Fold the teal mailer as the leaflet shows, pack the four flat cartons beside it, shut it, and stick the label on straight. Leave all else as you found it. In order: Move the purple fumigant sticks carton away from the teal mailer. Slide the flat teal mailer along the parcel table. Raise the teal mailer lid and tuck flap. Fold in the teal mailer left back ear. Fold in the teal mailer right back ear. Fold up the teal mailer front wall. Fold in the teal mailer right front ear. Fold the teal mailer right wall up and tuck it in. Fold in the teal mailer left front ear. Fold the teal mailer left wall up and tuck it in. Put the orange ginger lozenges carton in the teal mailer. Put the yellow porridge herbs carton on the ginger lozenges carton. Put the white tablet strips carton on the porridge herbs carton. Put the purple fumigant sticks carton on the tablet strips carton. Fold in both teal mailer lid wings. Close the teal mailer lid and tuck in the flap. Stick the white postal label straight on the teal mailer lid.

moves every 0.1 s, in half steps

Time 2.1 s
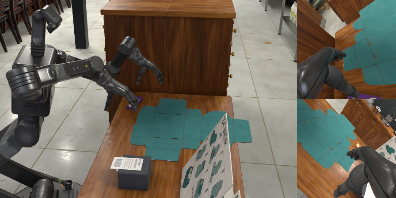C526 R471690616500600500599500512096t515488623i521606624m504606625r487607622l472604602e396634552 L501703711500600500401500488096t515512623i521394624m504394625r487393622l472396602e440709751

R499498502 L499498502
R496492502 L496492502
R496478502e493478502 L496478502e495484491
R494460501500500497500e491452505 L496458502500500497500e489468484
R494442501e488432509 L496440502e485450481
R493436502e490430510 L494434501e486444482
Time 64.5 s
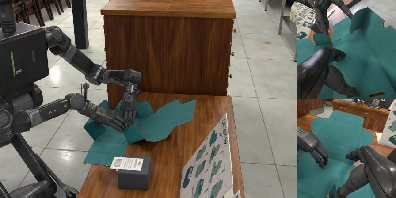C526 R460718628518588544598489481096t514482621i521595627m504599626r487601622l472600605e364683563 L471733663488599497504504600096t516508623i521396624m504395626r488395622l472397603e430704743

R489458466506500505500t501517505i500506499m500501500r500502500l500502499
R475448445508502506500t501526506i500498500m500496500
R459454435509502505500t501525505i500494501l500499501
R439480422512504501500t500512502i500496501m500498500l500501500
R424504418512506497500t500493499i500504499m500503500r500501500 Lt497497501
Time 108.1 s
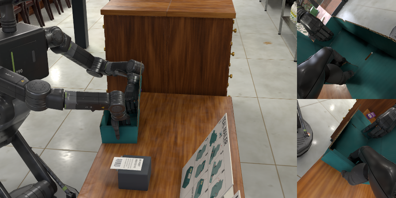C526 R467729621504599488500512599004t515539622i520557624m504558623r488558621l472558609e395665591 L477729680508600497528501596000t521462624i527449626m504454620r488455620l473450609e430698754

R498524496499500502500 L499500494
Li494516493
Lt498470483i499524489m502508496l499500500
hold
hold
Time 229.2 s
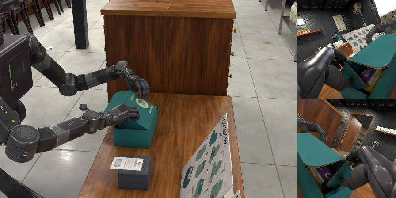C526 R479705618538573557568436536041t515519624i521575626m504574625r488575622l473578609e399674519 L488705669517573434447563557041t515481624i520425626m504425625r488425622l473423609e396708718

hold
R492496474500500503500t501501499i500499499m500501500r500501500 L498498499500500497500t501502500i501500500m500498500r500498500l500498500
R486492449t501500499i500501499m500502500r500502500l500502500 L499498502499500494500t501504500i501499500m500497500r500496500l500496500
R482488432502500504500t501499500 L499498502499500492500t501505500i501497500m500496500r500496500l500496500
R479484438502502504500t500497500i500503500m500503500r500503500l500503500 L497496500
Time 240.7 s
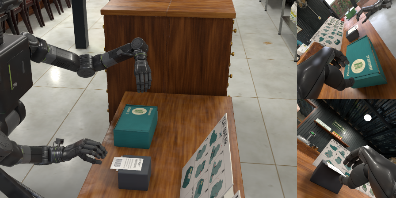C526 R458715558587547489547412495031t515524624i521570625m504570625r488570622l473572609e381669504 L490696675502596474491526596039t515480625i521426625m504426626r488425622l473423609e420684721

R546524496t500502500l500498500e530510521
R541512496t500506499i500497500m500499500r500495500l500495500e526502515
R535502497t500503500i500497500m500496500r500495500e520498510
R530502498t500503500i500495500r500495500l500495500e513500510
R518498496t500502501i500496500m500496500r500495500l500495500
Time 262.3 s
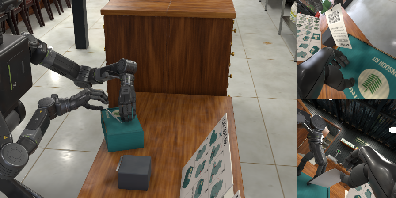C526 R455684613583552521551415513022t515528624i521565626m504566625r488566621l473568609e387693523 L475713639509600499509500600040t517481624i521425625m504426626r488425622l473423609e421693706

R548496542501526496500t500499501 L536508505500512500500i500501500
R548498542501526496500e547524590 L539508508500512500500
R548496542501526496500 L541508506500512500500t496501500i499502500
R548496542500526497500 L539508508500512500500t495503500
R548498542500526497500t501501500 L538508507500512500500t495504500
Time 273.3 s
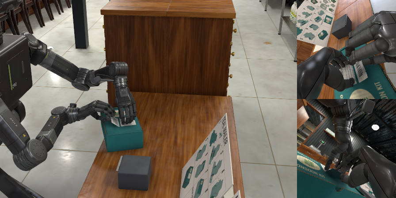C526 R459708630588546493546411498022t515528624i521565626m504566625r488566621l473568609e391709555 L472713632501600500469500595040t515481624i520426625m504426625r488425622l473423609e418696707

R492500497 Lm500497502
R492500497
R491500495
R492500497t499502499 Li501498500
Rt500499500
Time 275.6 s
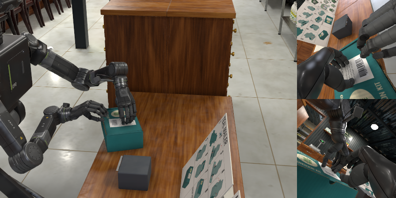C526 R451707628588547492547412497022t515529624i521565626m504566625r488566621l473568609e387711553 L472713632501600499469501595041t515482624i521425625m504426625r488425622l473423609e418697707

hold
Li500502500
Li500501500
Li501500500
R501500498t500501500i500498500m500499500r500499500l500498500 L502520501i500499500
R488502503501496506500t500504499i500497499r500498500e501498493 L500508500
R469506507500490513500t500501500i500498500r500500501e494500488 L497490500i500499500
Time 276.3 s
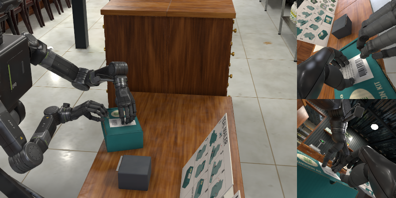C526 R451708628588548493548412498020t515529624i521564625m504565625r488565621l472567609e387711553 L472713633501600500469500595039t515480625i521426625m504425625r488425622l473423609e418696707

R455510508501486518500t500501500i500498500r500497500l500497500e487502485 L487480497m500496502
R451512510501484521500t501511497i500494498m500497499r500495500l500495500e482506484 L475474493t500501500
R455516508502484520500t500502500i500497500m500496500r500496500e485504483 L459480488m501502499
R464522510501484518500t500502500i500496500m500496500r500495500l500496500e489500481 L447490487m500504498
R480532510499482517500t500498502m500496501r500496500l500497500 L453502489
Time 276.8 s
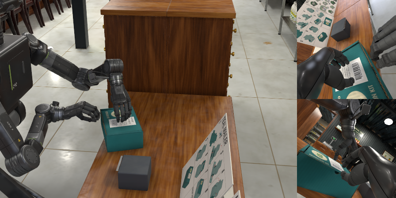C526 R441712631579561504561420503011t515535623i521559625m504561625r488560622l473561609e385712549 L465709631500600500469500595040t515480625i521425625m504424626r488425622l473423609e417697707

R494540508499480517500t500501501i500496500m500496500r500495500l500496500 L466510491
R504546508499476517500t500503501i500496500m500495500r500495500l500494500 L484518495
R512548507498476516500t500504500i500496500m500495500r500495500l500494500 L492522497
R511536506499482512500t500505500i500495500m500495500r500495500 L498520499
Rt500505500i500495500m500495500 L500514500
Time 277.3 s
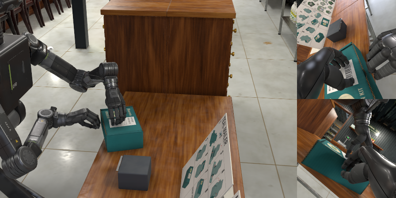C526 R442722634569570515569429516001t515538624i521554625m504555625r488553622l472554610e384709543 L461713630500600500469500595040t515480625i521425625m504425625r488425622l473423609e414699708

Rt500505500m500496500 L500508500
Rt500506498i500496499m500498499
Rt502517493i499490496m500495498
Rt503524489i499486494m501493497 Lt500501499
Rt502514495i499491497m500496499
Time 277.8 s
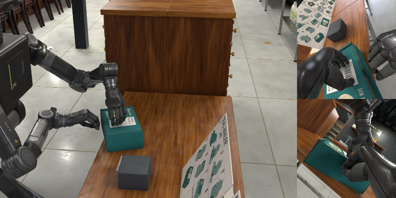C526 R442723634569571516569429516000t515544623i522551626m504549625r488551622l473553609e384709543 L461713630500600500469500595040t515480625i521425625m504426625r488425622l473423609e414699708

Rt501504499i499496499m500499500 Lm501500501
Rt500500499i498498499m500501500
Rt500501500i499498499
Rt500502499m501500500
R498498499t501504499m500499500 Lm500499501
R497498500m500499500 Lt500499501
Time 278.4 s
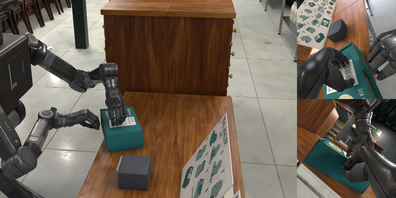C526 R442723634569571516569429516000t514540624i521549625m504550625r488551622l473553609e384709543 L461713630501600499469501595040t515481624i521426625m504426625r488425622l473423609e414699709

hold
Lm500498501
Rt501504499
hold
Ri501501500
hold
Rt500503498 L497510500
Ri500502500 L497512500
L497514500
Rt501505499i500501500 Lt501500500
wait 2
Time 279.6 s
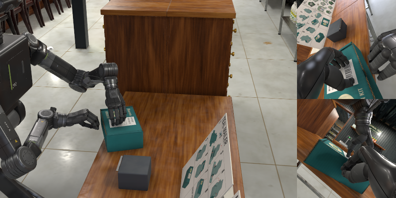C526 R441723634569571516569429516000t514540624i521549625m504549625r488551622l473553609e384709543 L461713630501600500469501595040t515481624i521426625m504426625r488425622l473423609e414699708

Lt501501500
Rt500504499i500502500 Lm499498502
hold
L499504502
Rt501503498 L499486502
L499470507m500497501
L498456516500496500500
R507500501t500504499 L495454539498490499500t500501500i500499500m501500499r500499500l500499500
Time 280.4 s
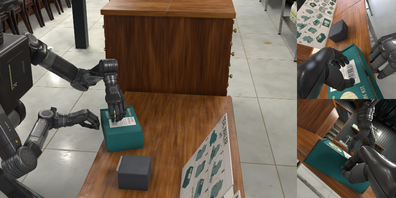C526 R442723634569571516569429516000t514540623i521549625m504549625r488551622l473553609e384709543 L461708632501600500468500595042t516481624i521426625m503424626r488425622l473423609e416698709

R520502503e516492505 L488460567496482499500e478496548
R532502507 L485464587496478499500i500498500m500500499r500498500l500498500e463500565
R538502509 L485468597496476499500
R535500510 L486468596497476498500t500502500i500498500m500498500l500498500
R535500507 L486468596497474498500r500499500
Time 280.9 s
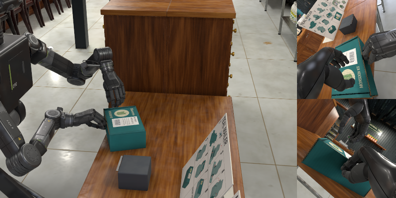C526 R449723636569571516569429516000t513540624i521549625m504549625r488551622l473553609e388708545 L458700652503600497451504587045t515483624i521423625m504423625r488423622l473420610e408696723

R535498507 L486466593497474498500t500502500i500498500m500498500r500498500l500498500
R535498507 L488468594497474498500
R535498507 L488468594497476498500t500502500i500498500m500498500r500498500
R535498507 L486468596497476498500m500499500l500499500e438478561
R536498505 L488472574497480498500
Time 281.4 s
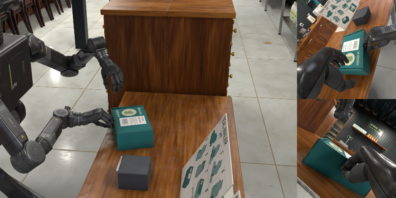C526 R458723638569571516569429516000t513540624i521549625m504549625r488551622l473553609e391706547 L456693675506600494435509575049t515485624i521421625m504421625r488420622l473418610e395691740

R535498507 L492486539
R528498504e518490509
R517500501
hold
hold
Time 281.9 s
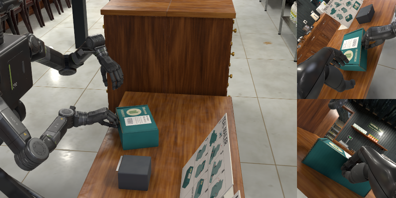C526 R462723639569571516569429516000t513540624i521549625m504549625r488551622l473553609e394705549 L455692678506600494433509573049t515485624i521421625m504421625r488420622l473418610e391690743

L498498499
hold
hold
R497498498
L501498498
hold
L500498497
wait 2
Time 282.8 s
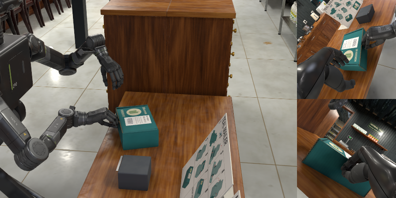C526 R462723639569571516569429516000t513540624i521549625m504549625r488551622l473553609e394705549 L455692678506600494433509573049t515485624i521421625m504421625r488420622l473418610e391690742

R478490486t501503499i501503500r500501500
R458480475t501501499i501507502m500502500r500502500l500501500
R447472467t500494500i502511501m500508500r500508500l500505500
R453470466497500500500t500497500i501506500m500505500r500504500l500504500
R467468464496498505500t500492501i500511501m500509501r500508500l500508500
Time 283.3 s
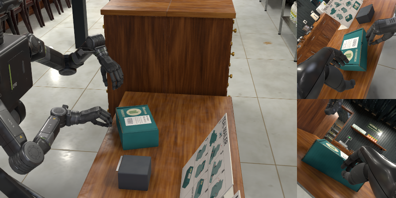C526 R454719634569571516569429516004t514537624i523556626m504555625r488556622l473557609e391705543 L455692678506600494433509573049t515485624i521421625m504421625r488420622l473418610e391690742

R478468463495494509500t501497501i499504500m500504501r500503500l500504500e504474455
R493466459496490512500t501492500i499508500m500508500r500508500l500508500
R500466457496490512500t501498500i499501499m500502500r500502500l500503500
R503466457496490512500t500494500i500506500m500507500r500507500l500507500
R502466458496490512500t500498500i500502500m500502500r500502500l500502500
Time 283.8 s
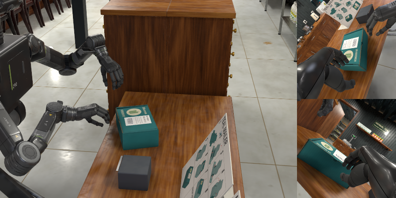C526 R451712625561577518573436523017t515530624i522563626m504562626r488563622l473565610e392697532 L455692678506600494433509573049t515485624i521421625m504421625r488420622l473418610e391690742

R502464458496490512500t500493500i500507500m500507500r500507500l500507500
R502466458496490512500t501499500i499501499m500502499r500502500l500502500
R503466457495490514500t501494500i499506499m500507500r500507500l500507500e506440449
R503466457495490514500t500499500i500501500m500502500r500502500l500502500e504436450
R503464457495490514500t500493500i500507500m500507500r500507500l500507500e501434450
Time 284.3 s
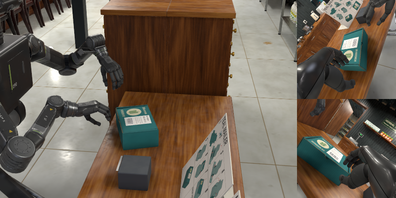C526 R452705615552584519577445532031t515524624i521570625m504570625r488571622l473573610e393685520 L455692678506600494433509573049t515485624i521421625m504421625r488420622l473418610e391690742

R502464458496490512500t500497500i500502500m500502500r500502500l500502500
R502466458496490512500t500493500i500506500m500507500r500506500l500506500
R502466458496490512500t500498500i500502500m500502500r500501500l500502500
R503466457495490514500t500494500i500506500m500506500r500506500l500506500
R503466460496490512500
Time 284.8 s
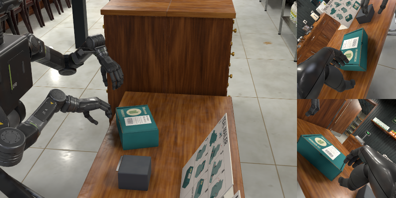C526 R452697606541589519579454540042t515518624i521575625m504576625r488576622l473578610e390671510 L455692678506600494433509573049t515485624i521421625m504421625r488420622l473418610e391690742

R501476473498494509500i500504500
R500488487
hold
hold
hold
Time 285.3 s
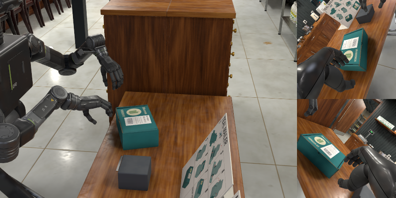C526 R452694602537591520580458543049t515515624i521579625m504579625r488580622l473582610e389666507 L455692678506600494433509573049t515485624i521421625m504421625r488420622l473418610e391690742

hold
hold
hold
hold
hold
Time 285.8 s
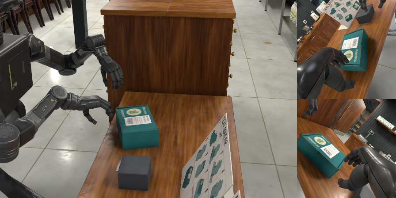C526 R452694602537591520580458543049t515515624i521579625m504579625r488580622l473582610e389666507 L455692678506600494433509573049t515485624i521421625m504421625r488420622l473418610e391690742

done
